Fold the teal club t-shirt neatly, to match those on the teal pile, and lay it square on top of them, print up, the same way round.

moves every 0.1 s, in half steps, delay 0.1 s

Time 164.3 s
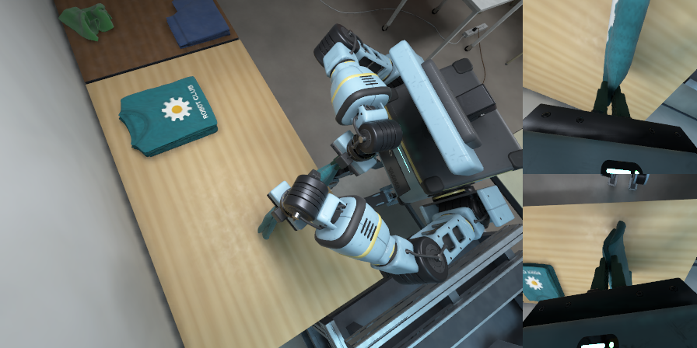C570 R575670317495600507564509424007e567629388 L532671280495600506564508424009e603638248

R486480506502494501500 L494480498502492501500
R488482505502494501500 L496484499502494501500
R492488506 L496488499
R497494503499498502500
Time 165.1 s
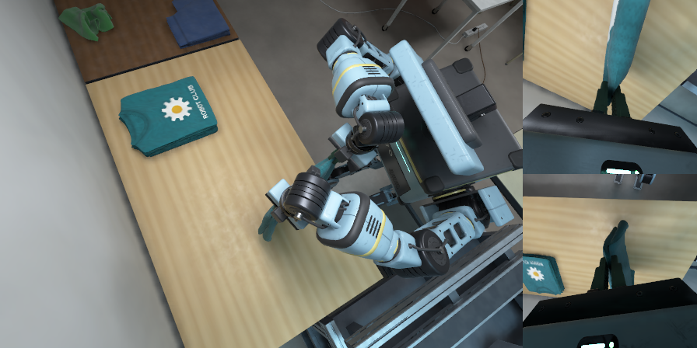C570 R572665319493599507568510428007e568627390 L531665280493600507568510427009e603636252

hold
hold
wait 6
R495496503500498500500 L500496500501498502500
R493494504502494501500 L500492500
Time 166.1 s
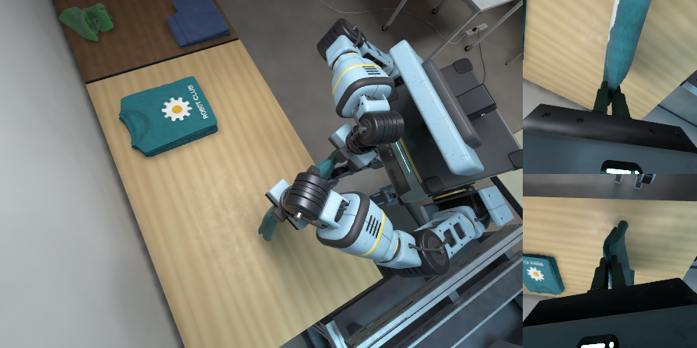C570 R572665319493599507568510428007e568627390 L531665280493600507569510428009e603636252

R490492505502494501500 L499488498501494502500
R488492505503492503500 L499490496503492503500
R485490508503490503500 L498488493503490503500
R483488508505490504500 L498488493505490504500
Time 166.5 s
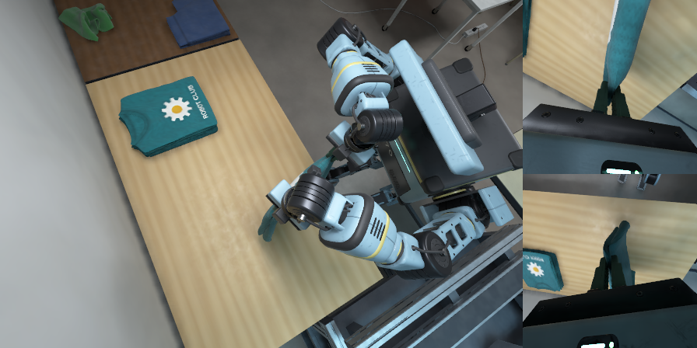C570 R569663320491599509572513431007e568627390 L530663279491599509572513431009e604635251

R479486508505488506500e507486504 L497486495505488506500
R478486510504486507500e510480507 L500486494504486507500
R476484512504484507500e514476508 L500484492506484508500
R472482510506482508500e511482505 L499484489506482508500
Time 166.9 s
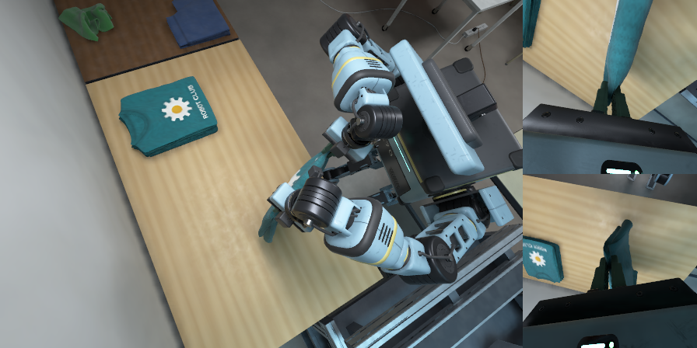C570 R565660322486598511577518439007e569624391 L530660278486598511577518439009e605634248

R470482510506482508500e507488504 L499482489506482508500
R470484510506482508500 L500482492506482508500
R470484510505480510500 L500484492505480510500
R470482510505480512500 L500482492505480510500
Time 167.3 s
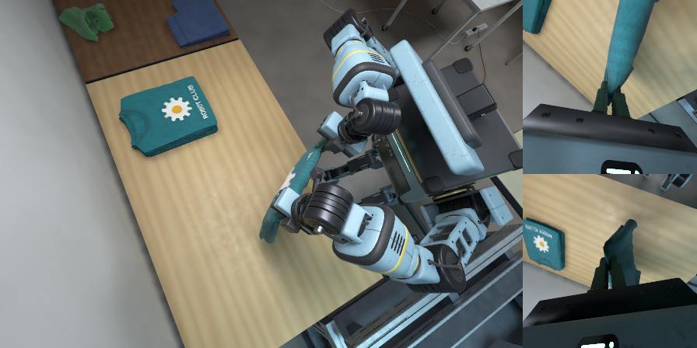C570 R558657324479597513583525451007e571622392 L530657276478597513583525451009e608633244

R470484510505480510500 L502484492505480510500
R469486507505480510500 L502484492505480510500
R467486507505482512500 L502486492505482512500
R469486507503482511500 L504486493505482512500
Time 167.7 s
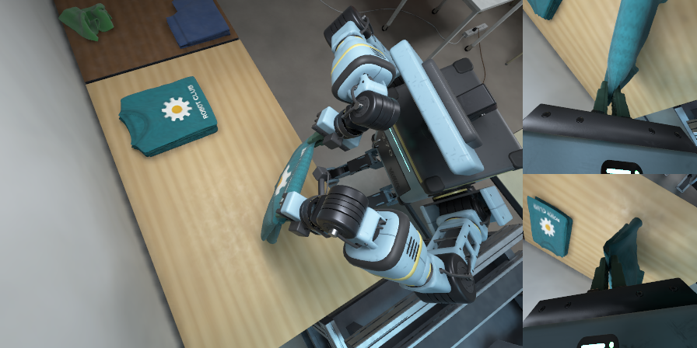C570 R552653326470594513588533464007e571621394 L530653274469594513587533464009e612632239

R469488505503480511500 L504488493503480511500e522488482
R470490504503480511500 L506488495503480511500
R470490504503480511500 L506490495503480511500
R470490504502480513500 L506488495503480511500
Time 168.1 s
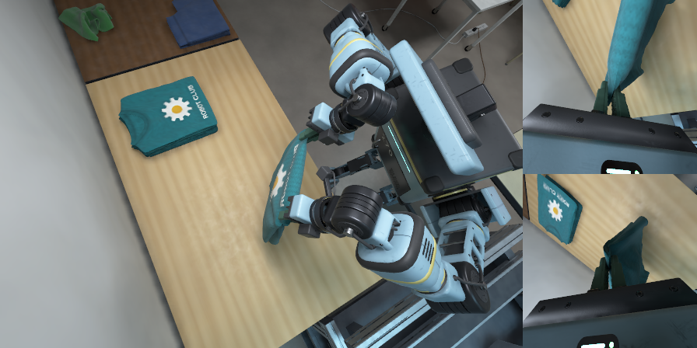C570 R545651327461591510589541478007e571621396 L531651273460591510588541478009e616630235

R468490503502480513500 L506490495503480511500
R468490503502480513500 L507490496503480511500
R468490501500480513500e501498519 L507490496502480513500
R469492499500480513500 L507490498500480513500
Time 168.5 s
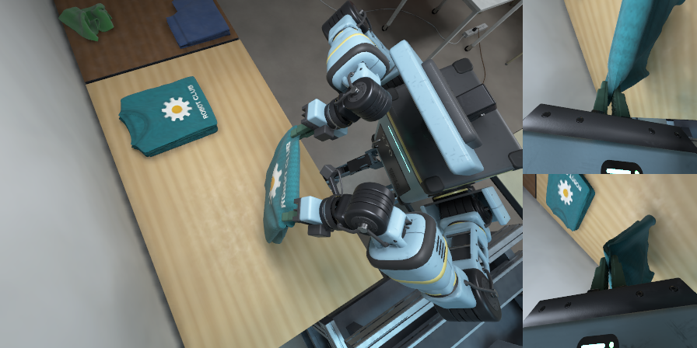C570 R538649328451587505587549492007e570622399 L533649272451587505587549492008e620629232

R469492499500480513500 L507490498500480513500
R469492499500480513500 L507490498500480513500
R469492499499480512500 L508492500499480512500
R471492498499480512500e489516517 L508494502499480512500
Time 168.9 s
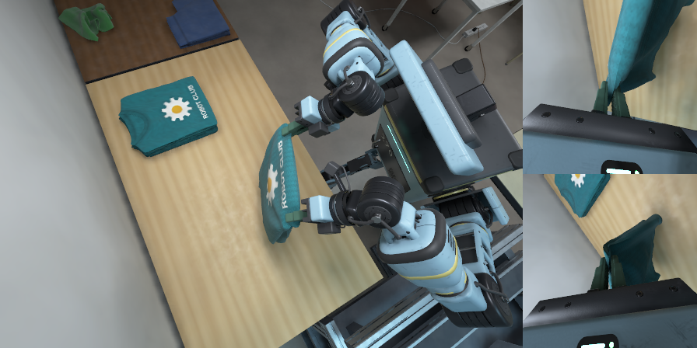C570 R531647328443582497582557505007e570622403 L534647272443582497582557504008e623628229

R473494498499482512500 L508494502499482512500
R476496497499484512500 L506494500499484510500
R478496496497486510500 L506496500499486510500e501502498
R482496497498488508500 L506496502500488508500
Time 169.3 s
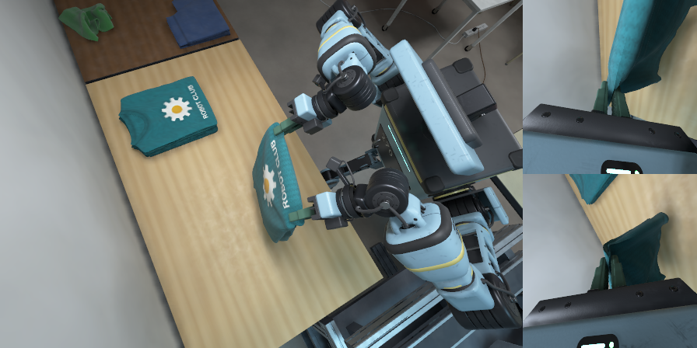C570 R526646327438577489576563514007e568625407 L536646272437577489576564514008e625626229

R485498495498488508500 L506498502498488506500
R487498496498490508500 L504496501498490506500
R490498499498492506500 L504498501498492506500e494506500
R492498498 L502500501499494504500
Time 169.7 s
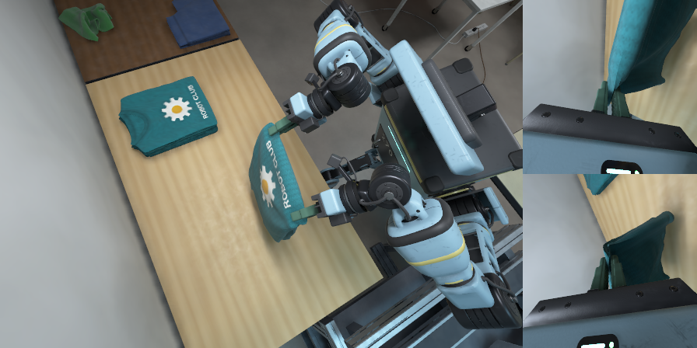C570 R522646327435574483572567519007e567627409 L537645272435574483571567519008e625625229

R496498499499498502500
L500498500
hold
hold
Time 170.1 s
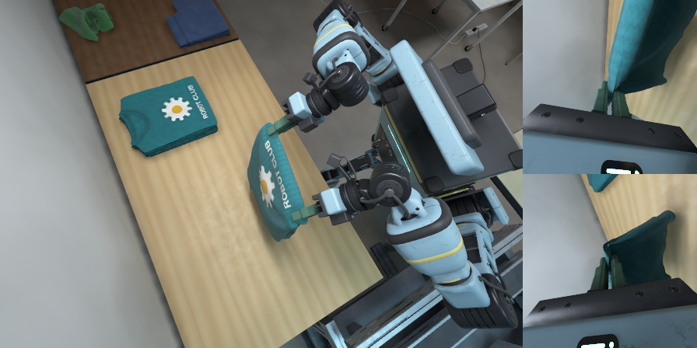C570 R522645326434573481570568520007e567628410 L537645272434573481570568520008e624626229

R500500500
hold
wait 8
B501498500
B501496501
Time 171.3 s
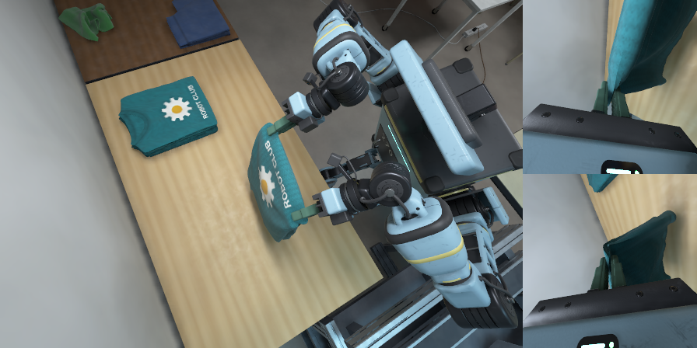C570 R522645326434573481570568520007e567628410 L537645273434573482570568520008e624626229

B502493502
B503491502
B504489502
B505487502
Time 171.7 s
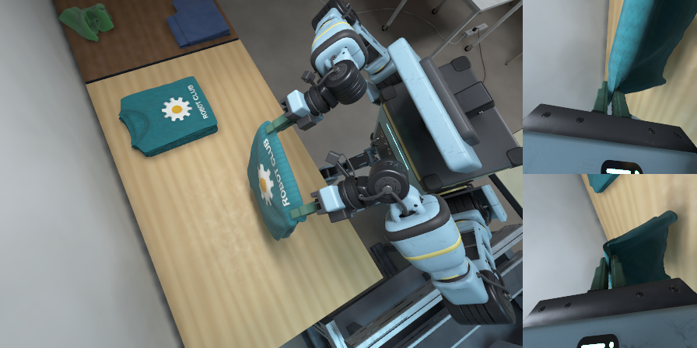C570 R520645328434573481570568520007e565628412 L536645274434573481570568520008e623626231

L500500500 B506484503
B506482504
B507480504
B508478505
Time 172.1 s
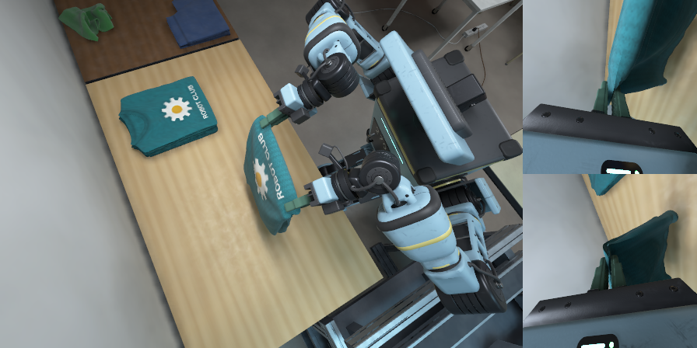C570 R516645332435573480570568521007e560628417 L532645279435573481570568521008e620626236

B508476505
B509474505
B510473505
B510471506
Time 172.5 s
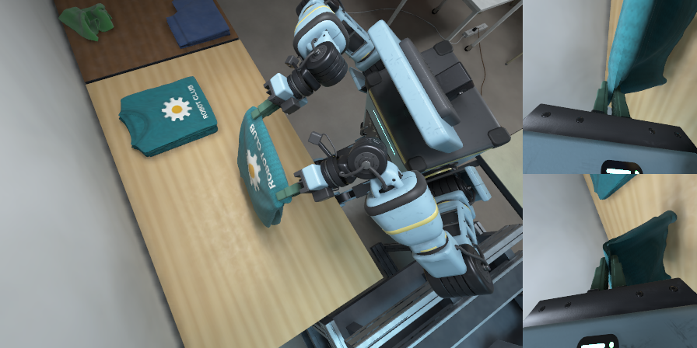C570 R510645339435573480570568522007e553628424 L527645285435573480570568522008e616626245

B511469507
B511468507
B512467507
B512465507
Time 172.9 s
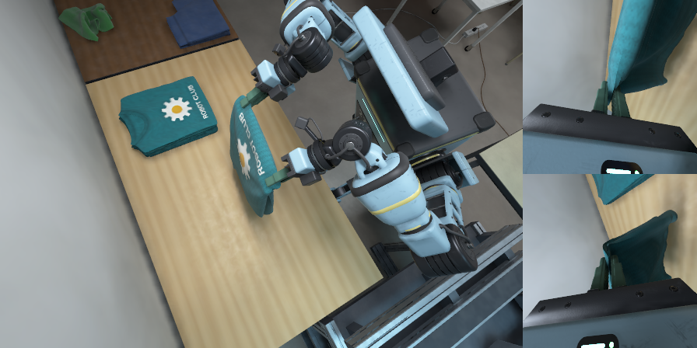C570 R503645347435573478569568523007e543628433 L520645294435573478569568523008e610626255

B513463507
B513463508
B514462508
B514461508
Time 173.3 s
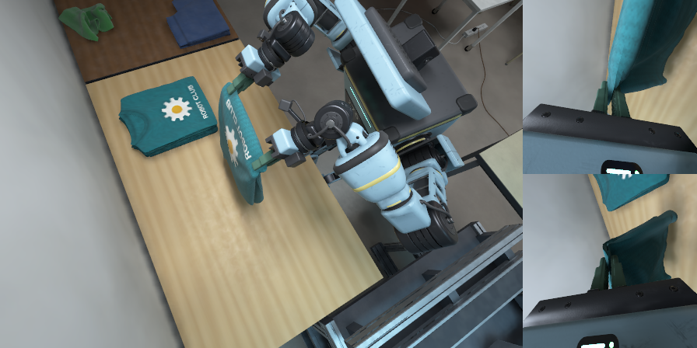C570 R493645357436573477569568524007e532628443 L512645304436573477569568525008e602626267

B514461508
B514460508
B514459508
B514459508
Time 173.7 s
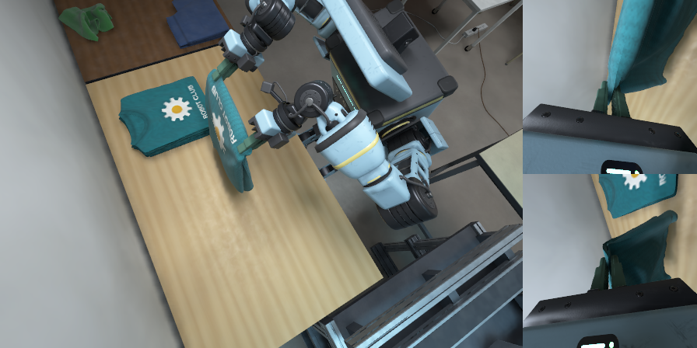C570 R482645367436573475568568526007e519628454 L502645315436573476568568526008e594626280

B515459509
B515460509
B515460508
B514460508
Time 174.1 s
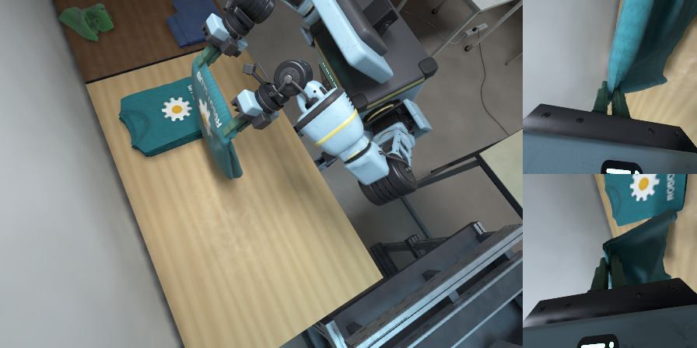C570 R471645377437573474568568528007e506628466 L492645326437573474568568528008e584626293

B514460508
B514460508
B514461508
B513462508
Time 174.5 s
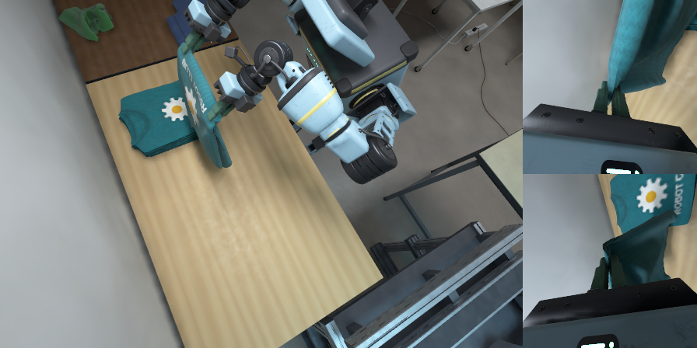C570 R459645387438573472567568529007e492628476 L482645336438573472567568530008e575626305

B513463508
B513464508
B512465507
B512467507
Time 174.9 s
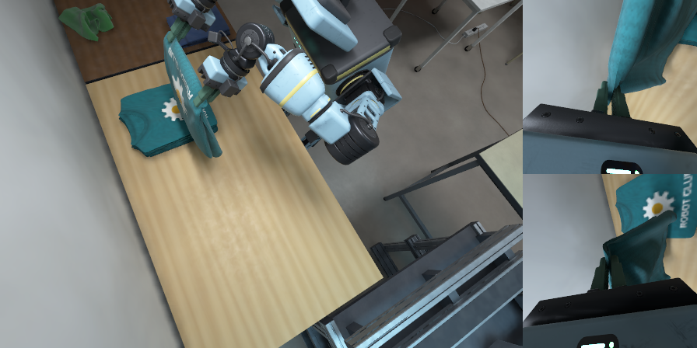C570 R449645396438573471566568531007e479628486 L473645345438573471566568531008e566626317

B511468507
B511469506
B510471506
B510473505
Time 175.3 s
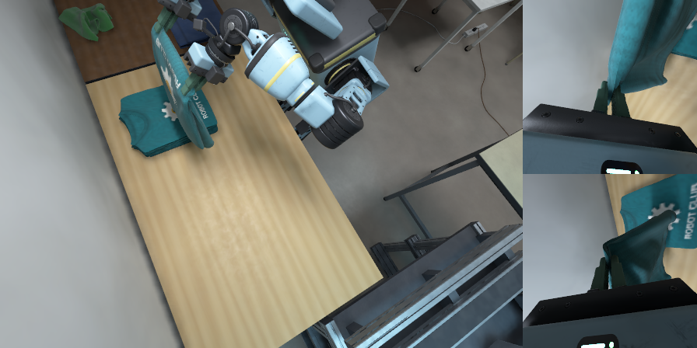C570 R439645403439573469566568532007e468628494 L464645353439573470566568533008e558626327

B509474505
B508476505
B508478505
B507481504
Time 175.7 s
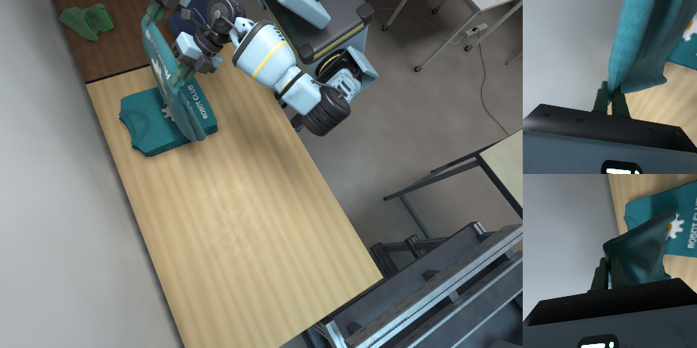C570 R431645409440573468565568533007e459628501 L457645360439573469565568534008e552626335

B506483503
B505485503
B505486503
B504488503
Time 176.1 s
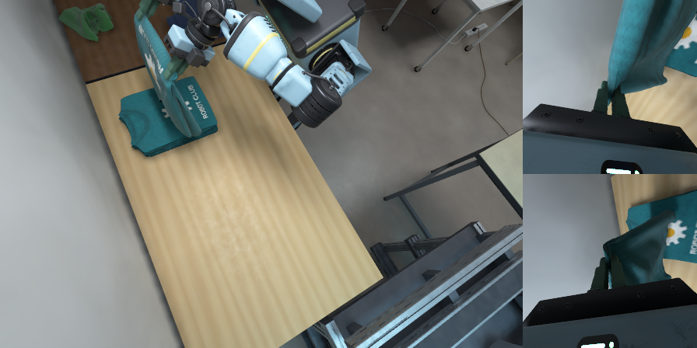C570 R426645413440573468565568534007e452628505 L452645364440573468565568534008e547626340

B503491502
B502494501
B501496501
hold
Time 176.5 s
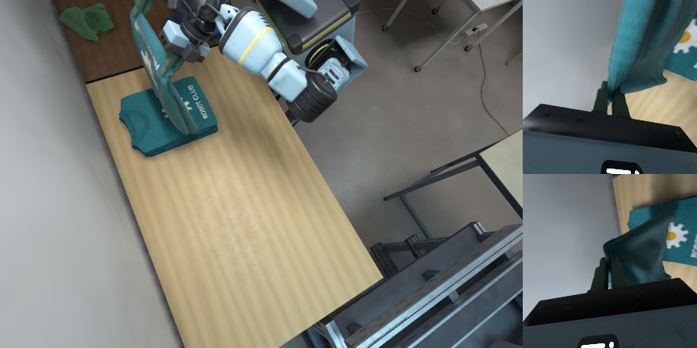C570 R423645416440573467565568534007e449628507 L450645366440573468564568535008e545626343

hold
hold
hold
hold
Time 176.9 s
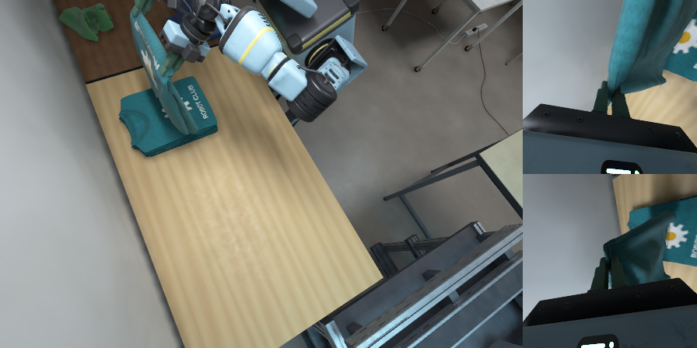C570 R423645416440573467564568534007e448628507 L450645366440573468564568535008e545626343

hold
hold
hold
hold
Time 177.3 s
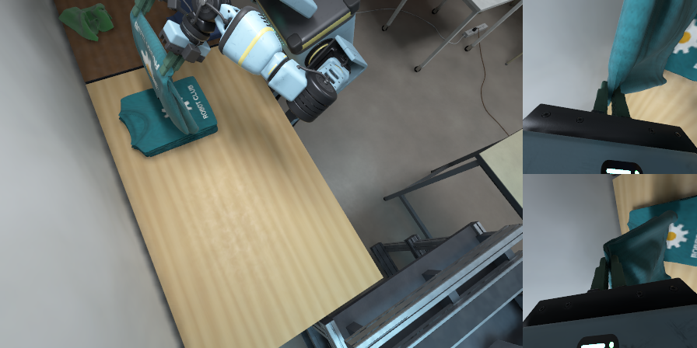C570 R423645416440573467564568534007e448628507 L450645367440573468564568535008e545626343

hold
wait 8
R496498500 L494500499
R489496499 L489498499
R485496498 L483496497
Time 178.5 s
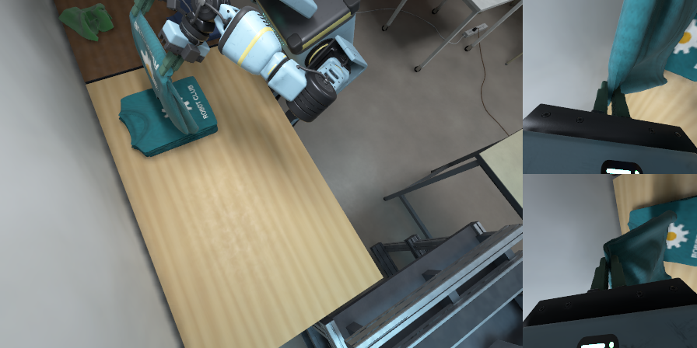C570 R422645416440573467564568534007e448628507 L449645366440573468564568535008e544626343

R481496496501500503500 L480496496499500502500
R475496495 L473496494
R472494493499502502500 L470494492499502502500
R465494492 L464494491498502503500
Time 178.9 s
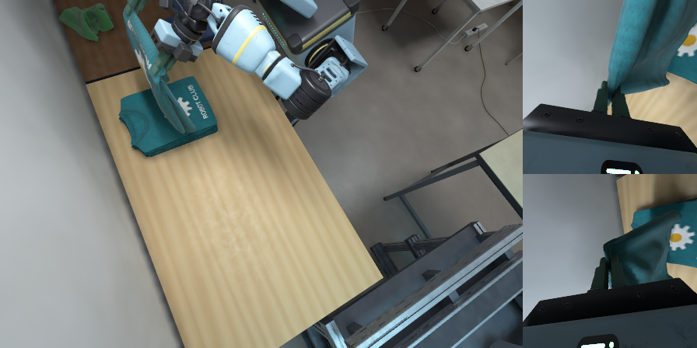C570 R418644415439573468564569534007e448628506 L444644365440573467564569534008e541627345

R461494492498500503500 L461494492
R458494493497500505500 L457494490498500503500
R457494490497502505500 L456494489497500505500
R457496490497502505500 L454494488497502505500e476500519
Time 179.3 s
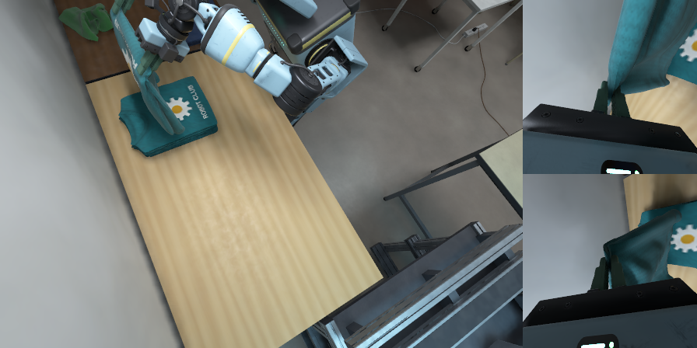C570 R409643413437571467563571533007e448630504 L435643363438571467563570533008e536628348

R458496488497500505500 L455494486497502505500e478500520
R457496487497500505500 L457496487499500506500e476504519
R457498487497500505500 L457500487499500506500
R457498487497500505500 L458498486496500507500
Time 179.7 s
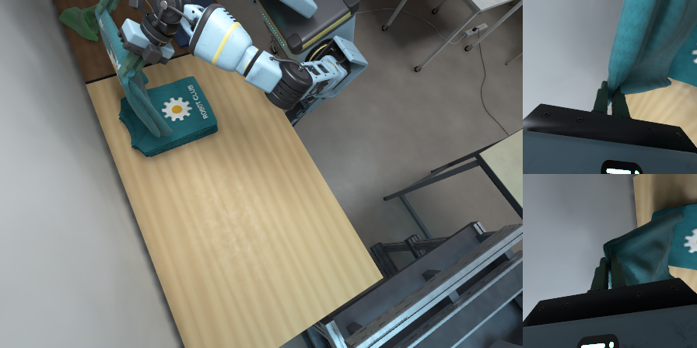C570 R400642411435568466561573531007e448631501 L425642361435568467561573532008e530628353

R458500486496500507500 L458498486496500507500
R456500485497500510500e502502480 L457498483496500507500
R454500484497500510500 L454500484495500509500
R455500482494500510500 L454504484494500510500
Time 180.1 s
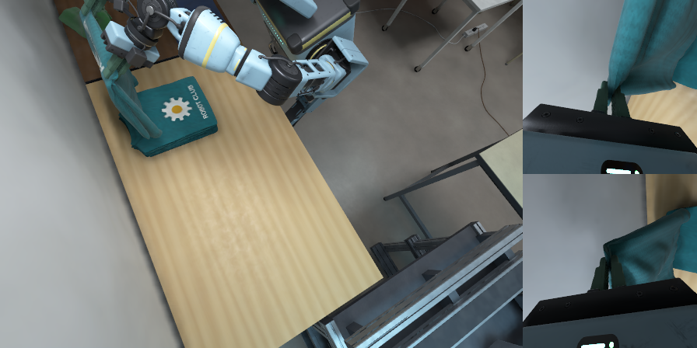C570 R390642408432564465557577529007e448633498 L416642357432565465558576529008e525631357

R453504481494500510500 L455504482493500512500
R455504482494500510500 L455504482494500510500
R457506483494500510500 L458504481494500510500
R460508485495500509500 L461506483497500510500
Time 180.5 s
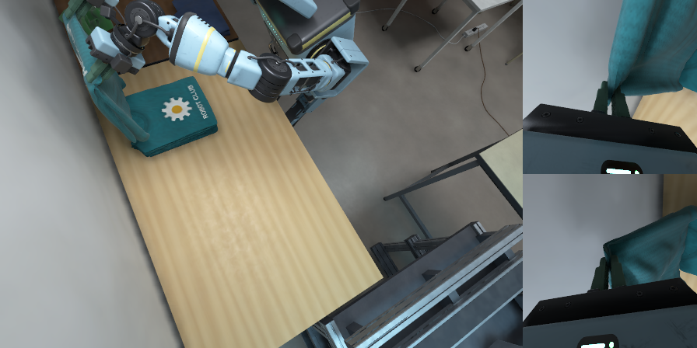C570 R381643404427558463552582526007e448636493 L406643354428558463552581526008e519634361

R467508486496500507500 L467508486498500508500
R473512487 L472512489
R478516490 L478518490
R483524493 L483522493e490508510
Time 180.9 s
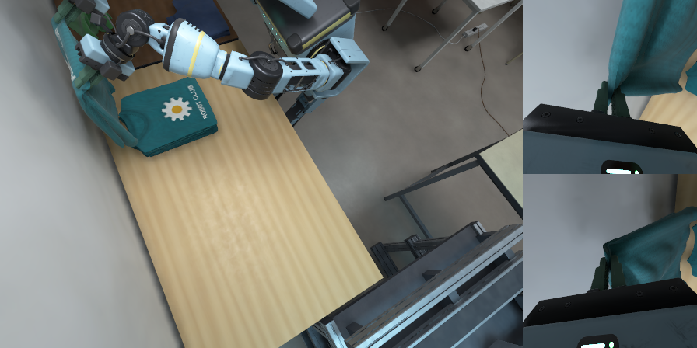C570 R374645401425554462549584525007e448639488 L399646351425555462549584525008e514638365

R487528495 L488528493
R490528497 L491528495499500502500
R493528496 L493526496
R495520497 L495518497
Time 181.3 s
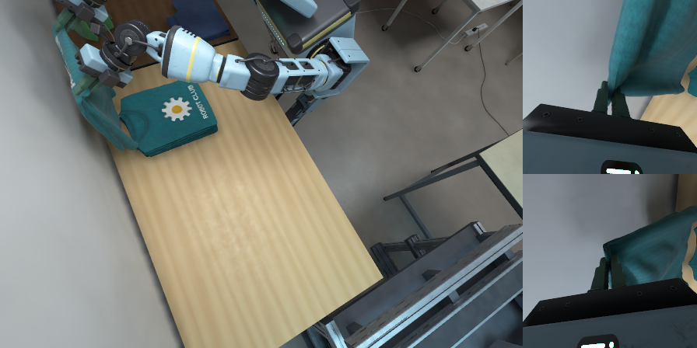C570 R371651400425554461548584525007e447642487 L396652350425554462548584525008e512640367

R498514499 L497514498
L498508499
hold
hold
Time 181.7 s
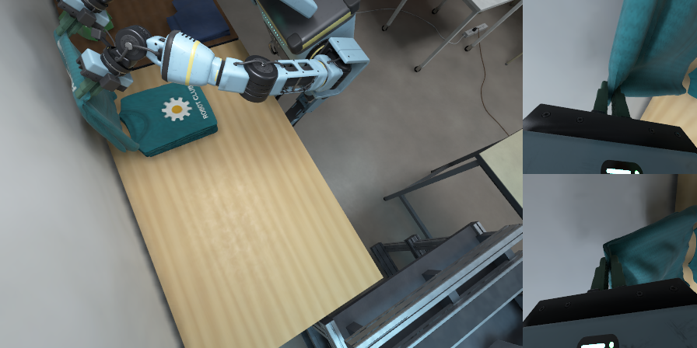C570 R370654399425554461548584525007e446644487 L396654349425554462548584525008e512642366

hold
hold
hold
hold
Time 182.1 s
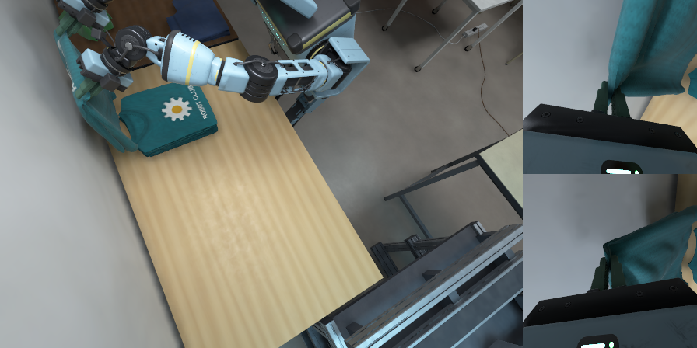C570 R370654399425554461548584525007e446644487 L396654349425554462548584525008e512642366

R500500500
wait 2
R497500498499502502500 L498500499497500501500
R493500496500502504500 L495500497496500503500
R490502494499500506500 L491502495497500505500
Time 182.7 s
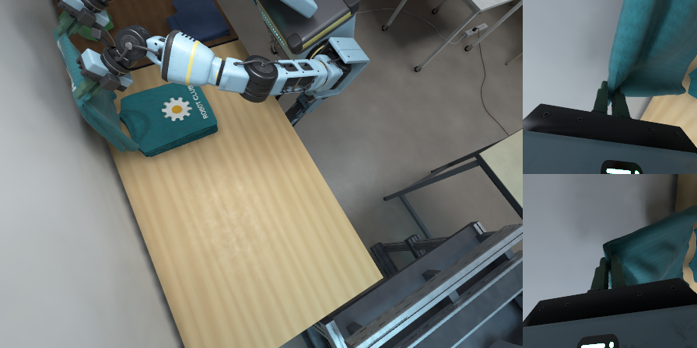C570 R370654399425554462548584524007e446644486 L396654349425554462548584524008e512642366

R488502493497500505500 L488502493497500505500
R486504492497500505500 L486504492497500505500
R486504492497500505500 L486504492497500505500
R487508490496500507500 L487508490497498505500
